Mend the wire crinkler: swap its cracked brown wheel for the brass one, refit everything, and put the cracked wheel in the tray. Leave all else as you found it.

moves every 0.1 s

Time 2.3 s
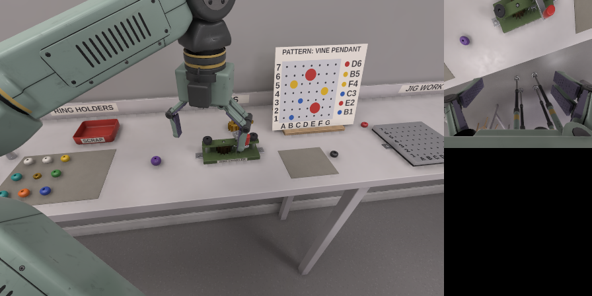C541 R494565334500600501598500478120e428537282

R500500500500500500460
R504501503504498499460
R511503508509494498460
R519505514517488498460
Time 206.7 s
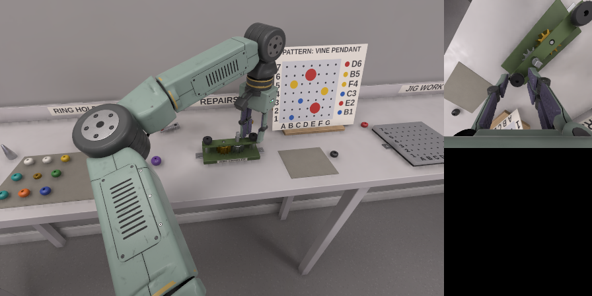C541 R524592375500600500425500566038e455556322

R500489500
R498478500500497500504
R488474502500485500500
R476477505500472500500
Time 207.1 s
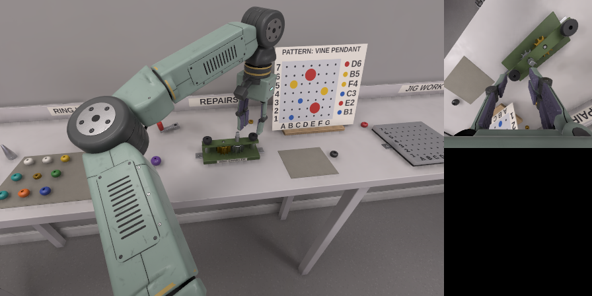C541 R520583376500600500416500554042e455552321

R465482509500460500500
R458485510500452500500e485483482
R455487510500449500500
R452488511500448500500
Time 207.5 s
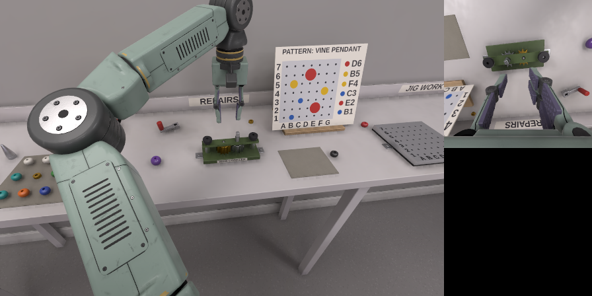C541 R503577380501600500401501488042e449545314

R450493512498451500500
R449497512495454498500
R452499511490459493500
R455500510485463488500
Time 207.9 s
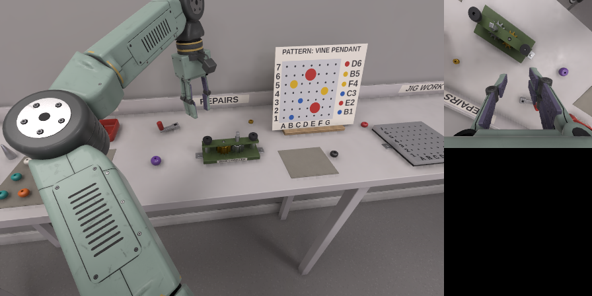C541 R482575385510599491428501431042e445544310

R462502509484467484500
R464503509486467481500
R466505508490467480500
R466507508492466480500
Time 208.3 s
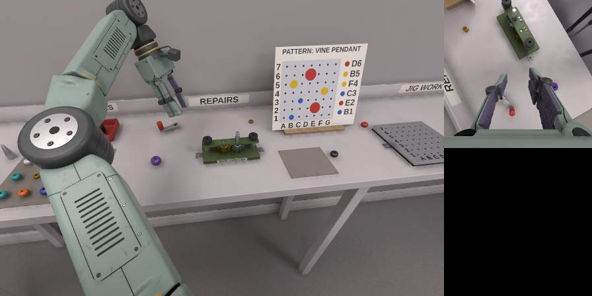C541 R467577388543589486469500405042e444551312

R468510509495467480500
R469513509498467480500
R471515509501467481500
R472515508502467483500
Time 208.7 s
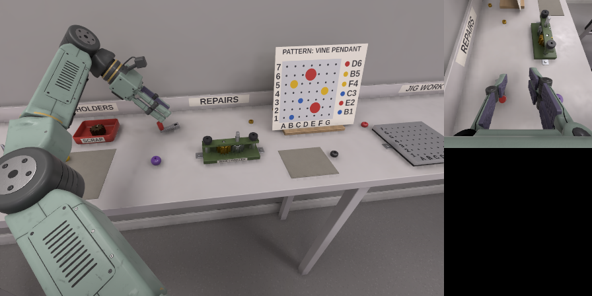C541 R455582392568573511517499401042e431563303

R474515508504468484500e463530452
R475514508506470485500
R479511507507475487500
R484509505506481491500
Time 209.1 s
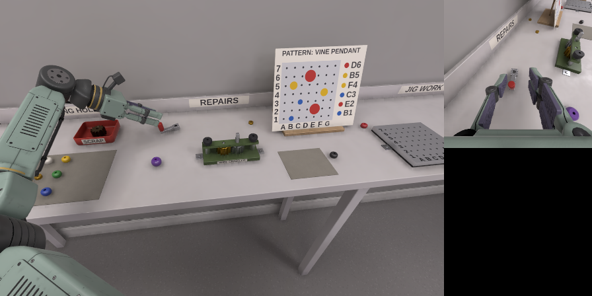C541 R445589395570556543553498415042e418576284

R490505503504488495500
R495503501502494497500
R498501501501498499500
hold
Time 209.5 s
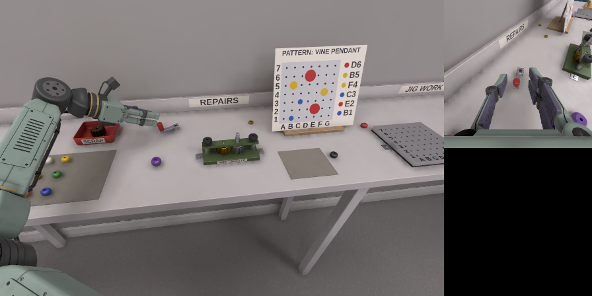C541 R442590396568553551560499420042e415581278

hold
hold
R503509504500504500500
R505518507500507500500
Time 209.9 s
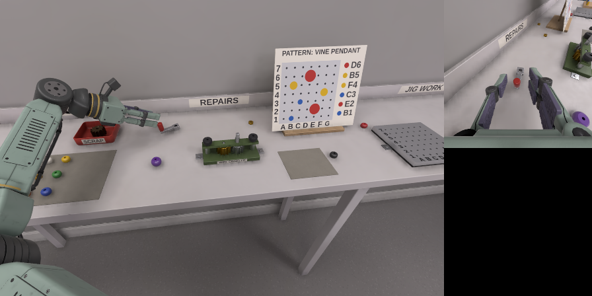C541 R443592397570553548558499418042e416581280

R507524509500508500500
R507523508500505500500
R507518505500503500500
R505514503
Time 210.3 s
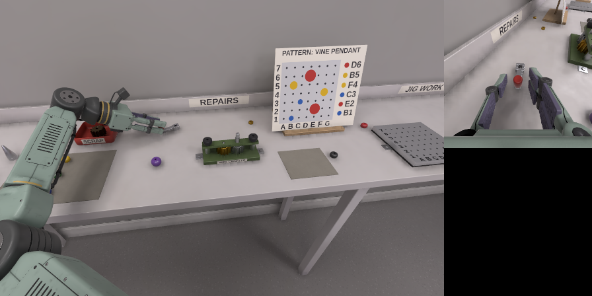C541 R446600400573552543552499414042e419585286

R503509502
R502505501
hold
hold
hold
